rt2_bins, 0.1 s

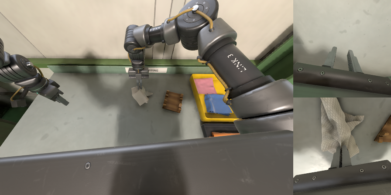R 502 3 114, -32 2 -95, -4 -100 0, 3. L 394 387 182, 0 0 -100, 47 88 0, 31. Base. Head -5 58. Camera 119 -6 602, 53 -5 -85, -9 -100 0

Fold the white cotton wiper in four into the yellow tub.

0 121 129 127 128 131 128 255 128 128 128 128 128 128 184 128 128 128 128 128
